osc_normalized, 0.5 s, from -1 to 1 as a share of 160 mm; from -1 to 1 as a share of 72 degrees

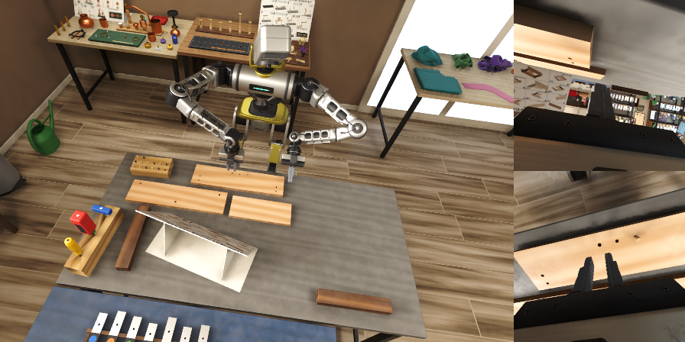R 401 -69 832, 1 0 -100, -7 100 0, 21. L 398 220 827, 86 6 -50, -7 100 0, 0. Base. Camera 1261 138 1921, -62 -6 -78, -19 98 8

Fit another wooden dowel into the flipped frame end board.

[0.161, -0.731, 0.072, 0.000, 0.000, 0.000, 0.62, 0.000, 0.000, 0.000, 0.000, 0.000, 0.000, 1.00, 0.000, 0.000, 0.000]
